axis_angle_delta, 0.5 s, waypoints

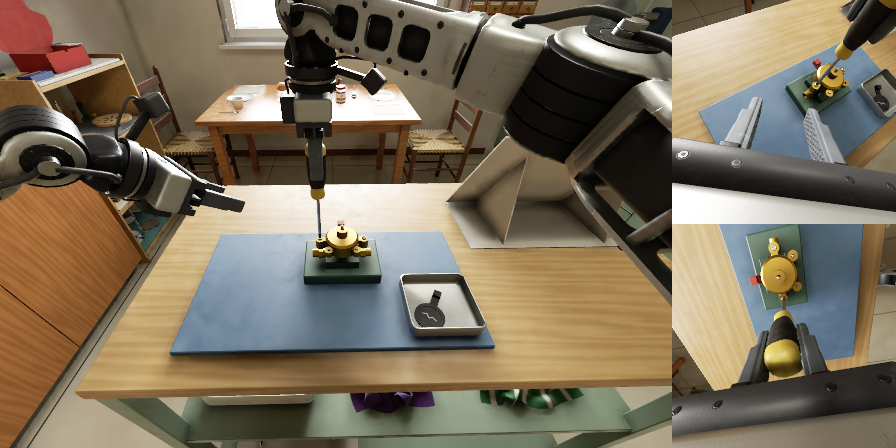R 533 -16 257, 0 0 -100, -100 4 0, 29. L 503 132 226, 50 -55 -67, -73 -68 0, 48. Base. Head -6 40. Camera 124 -8 478, 76 -8 -65, -10 -100 0

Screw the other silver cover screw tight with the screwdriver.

right position: 0.0 0.0 0.5; rotation: 0.00 0.00 1.00 49.2; gripper: 1.9
left position: 0.0 0.0 0.0
base: 0.0 0.0 0.0
head: -0.1 0.0
